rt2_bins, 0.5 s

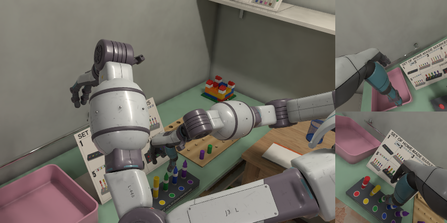R 631 117 185, 0 0 -100, 99 10 0, 30, tips 21 23 153, 22 92 155, 9 55 91. L 752 317 465, 0 0 -100, -100 0 0, 119, tips 22 14 152, 30 -130 154, 6 -130 154. Base. Camera 22 889 1050, 52 -67 -54, -77 -64 6

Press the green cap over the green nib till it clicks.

0 131 35 121 128 128 103 193 128 129 128 128 128 128 128 128 128 128 128 128 128 128 128 0 128 128 128 128 128 128 128 128 128 128 128 128
